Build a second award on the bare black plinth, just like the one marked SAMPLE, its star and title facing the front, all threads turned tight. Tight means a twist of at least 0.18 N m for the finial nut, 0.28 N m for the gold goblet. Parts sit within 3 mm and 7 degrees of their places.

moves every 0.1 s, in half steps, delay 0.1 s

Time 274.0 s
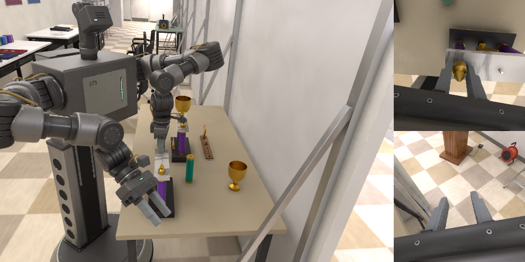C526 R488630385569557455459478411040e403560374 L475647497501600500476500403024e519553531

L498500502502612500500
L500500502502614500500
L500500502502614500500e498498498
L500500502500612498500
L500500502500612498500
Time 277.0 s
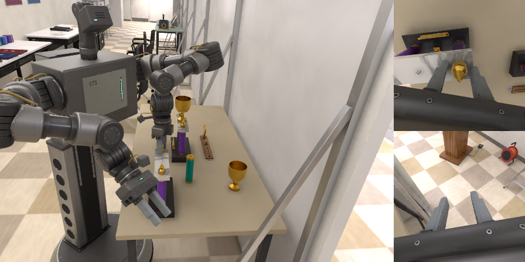C526 R488630385569557455459478411040e403560374 L475647497500600500504500600040e519553531

L500500500498388500500
L500500502500388500500e500498500
L500500502500388500500
L500500500500388500500
L500500500498390500500e498496500
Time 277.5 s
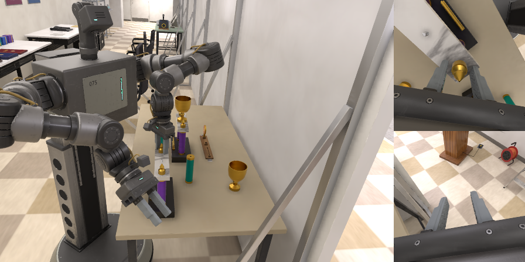C526 R488630385569557455459478411040e403560374 L475647497501600500419501559040e519553531

L500500500498388500500
L500498500500388500500
L498498500500388500500
L500500500500390500500
L500500500498390500500e498496500
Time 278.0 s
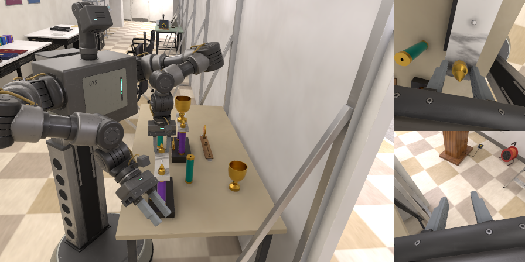C526 R488630385569557455459478411040e403560374 L475647497501600500406501467040e519553531

L500500500498388500500
L500500500500388500500
L500500502500390500500
L500500500500388500500e500498500
L500500500498388500500
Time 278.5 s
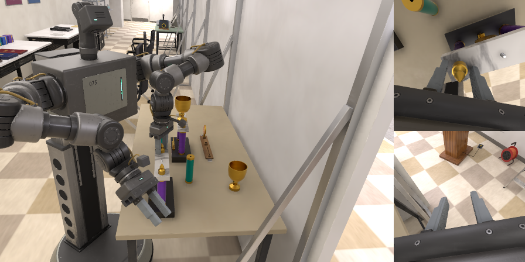C526 R488630385569557455459478411040e403560374 L475647497501600500475500403040e519553531

L500500500498388500500
L500498502500388500500e498496500
L500500500500388502500
L500500500500388500500
L498500500500388500500
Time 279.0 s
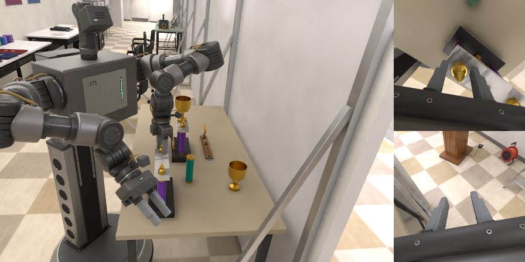C526 R488630385569557455459478411040e403560374 L475647497501600500566499425040e519553531

L498500500500388500500e498492498
L500500500498396500500
L500498500498432500500
L500500502500472500500
hold
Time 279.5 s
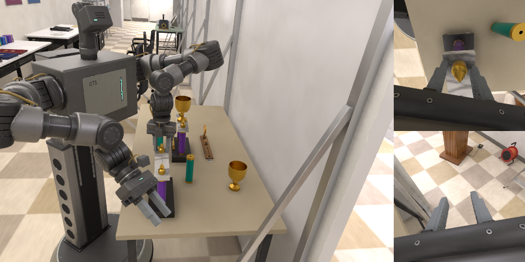C526 R488630385569557455459478411040e403560374 L475647497501600500599499485040e519552531

hold
hold
L500500500500500500460
hold
hold
hold
